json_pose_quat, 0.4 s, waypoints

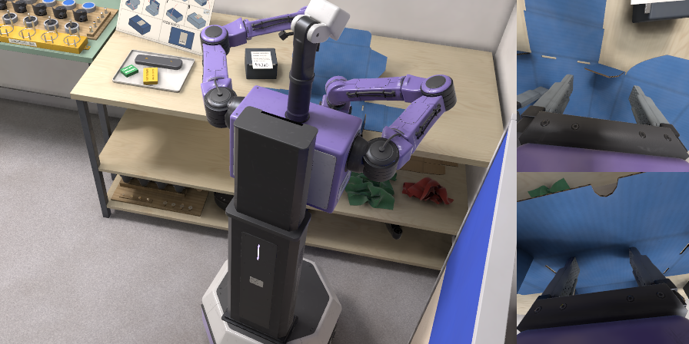R 468 0 760, 42 10 -90, -24 97 0, 84. L 571 166 874, 12 3 -99, 96 24 13, 94. Base. Camera -1126 -387 2081, 65 27 -71, 42 -90 4
{"right": {"position": [0.468, 0.000, 0.760], "rotation": [0.222, -0.117, 0.968, 0.027], "gripper": 0.084}, "left": {"position": [0.571, 0.166, 0.874], "rotation": [0.039, 0.614, 0.786, 0.050], "gripper": 0.094}, "base": [0.000, 0.000, 0.000]}

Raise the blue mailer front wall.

{"right": {"position": [0.448, -0.007, 0.756], "rotation": [0.215, -0.117, 0.969, 0.026]}, "left": {"position": [0.570, 0.170, 0.861], "rotation": [0.039, 0.615, 0.786, 0.050]}}
